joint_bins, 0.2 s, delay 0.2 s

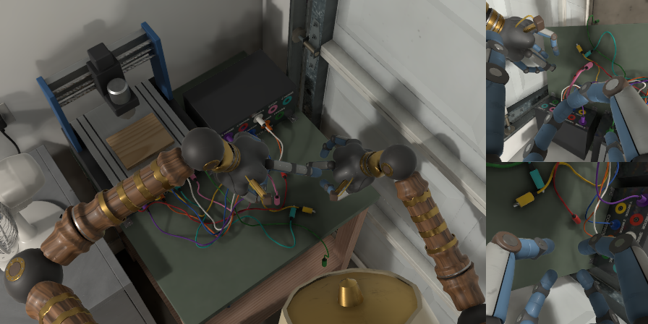R joints 46 33 -60 107 45 -84 29, 757 -130 927, 43 45 -78, 89 -10 44, 55, tips 0 -39 178, 36 0 177, 0 36 177, -36 0 177. L joints 45 74 -74 120 77 -81 55, 656 41 1120, 26 -45 -86, -91 17 -37, 0, tips 0 14 163, 123 0 175, 0 -2 163, -116 0 177. Torso joints 354. Base. Camera 4 114 2301, 50 -2 -87, -9 -100 -3

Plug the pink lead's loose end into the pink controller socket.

127 137 130 125 162 124 100 81 128 128 128 128 128 128 128 128 128 128 128 128 128 128 128 128 128 128 128 0 128 128 128 128 128 128 128 128 128 128 128 128 128 128 128 128
